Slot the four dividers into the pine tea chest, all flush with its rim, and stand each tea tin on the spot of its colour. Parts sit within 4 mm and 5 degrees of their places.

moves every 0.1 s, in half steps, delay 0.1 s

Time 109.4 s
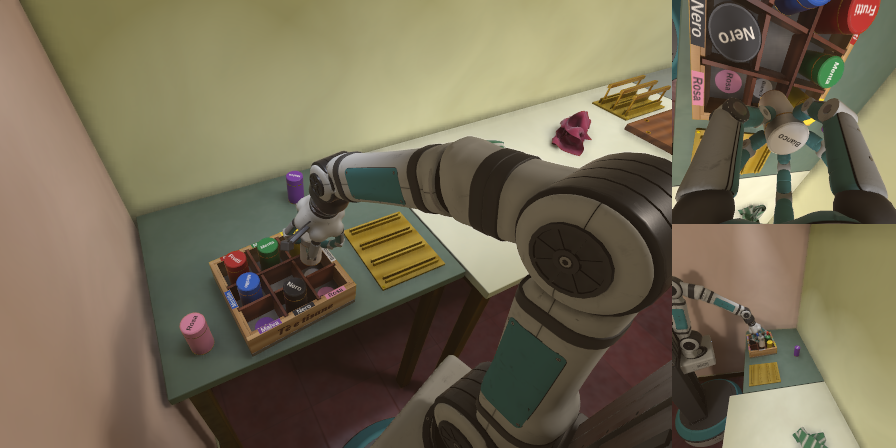C545 R488657395480593531508470595046t500471646i529490646m520527646r482524646l472491646e551552300

R502498500
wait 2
R502498502
R502500502
R502500502
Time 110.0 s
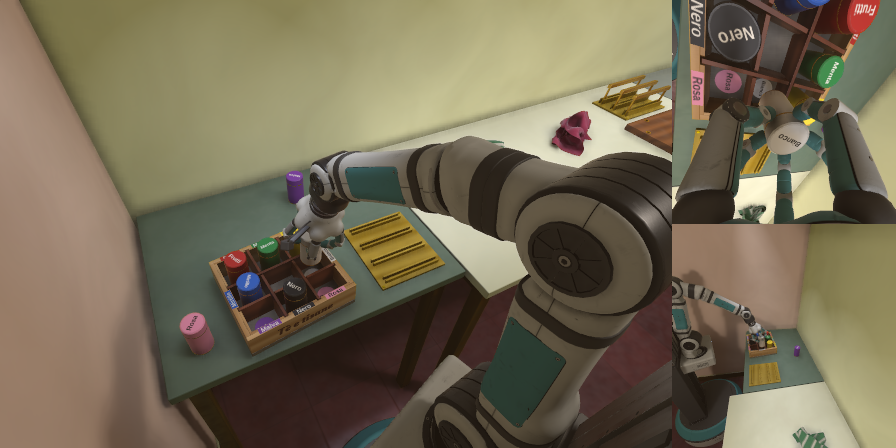C545 R488657395480593531508470595046t500471646i529490646m520527646r482525646l472491646e551552300

hold
hold
hold
R504510499495500497500
R504524497491500494500
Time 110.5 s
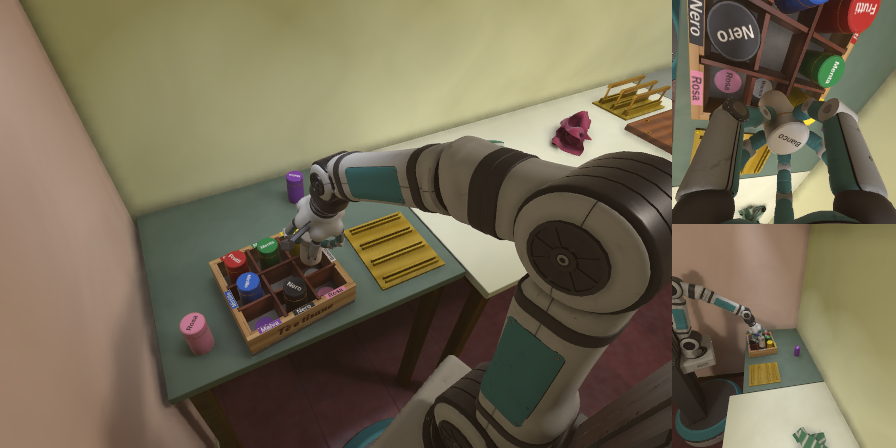C545 R488658395481593530508471595046t500471646i529490646m520527646r482525646l472491646e550552301

R502540500491500495500
R502548500
R502544500
R502534500
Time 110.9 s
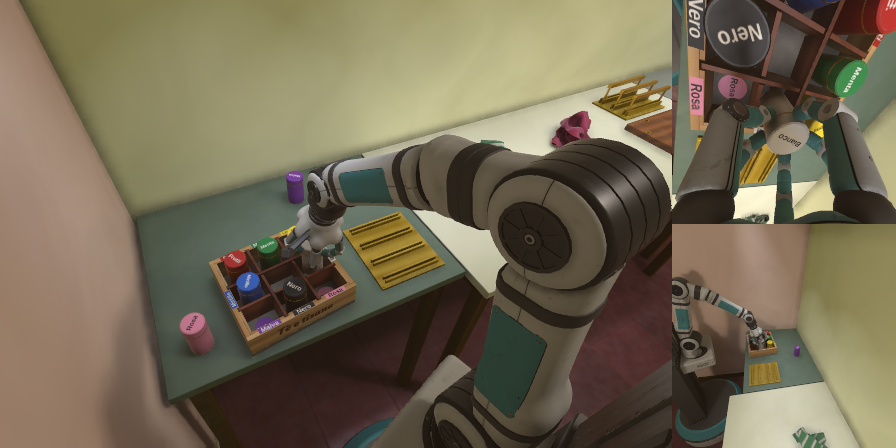C545 R489667395483595526507475596046t500471646i529490646m520527646r482525646l472491646e547553307

R502524500t500515493i483507492
R502518498t500511495i487505494m491488495r509489494l514505494
R502514498t500504498i495502498m497496498r503496498l505502498
R502510500t500499500i500499500m501500500r500501500l499500500
